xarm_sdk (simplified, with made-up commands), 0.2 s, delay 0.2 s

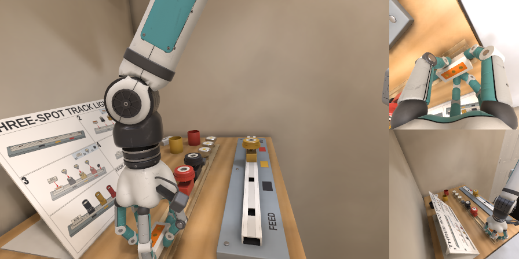R 548 245 36, 0 0 -100, 98 21 0, 26, tips 0 -23 146, 41 -12 145, 6 19 143, -6 19 143, -40 -12 145. Base. Camera 314 497 318, 45 -86 -25, -89 -45 -8
arm.set_servo_cartesian([548.5, 245.1, 36.3, 179.8, 0.0, 102.2])
arm.set_gripper_position(140)
arm.move_thumb(0.0, -22.7, 146.0)
arm.move_index(40.7, -12.1, 145.3)
arm.move_middle(6.0, 19.3, 143.0)
arm.move_ring(-5.8, 19.2, 143.0)
arm.move_little(-40.0, -11.7, 145.2)
base.move(0.0, 0.0, 0.0)

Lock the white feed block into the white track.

arm.set_servo_cartesian([535.8, 234.0, 71.4, 179.8, 0.0, 111.0])
arm.set_gripper_position(119)
arm.move_thumb(0.0, 13.3, 117.0)
arm.move_index(-9.8, 3.5, 111.3)
arm.move_middle(-8.0, -19.6, 108.1)
arm.move_ring(9.2, -20.7, 107.1)
arm.move_little(9.8, 2.8, 112.3)
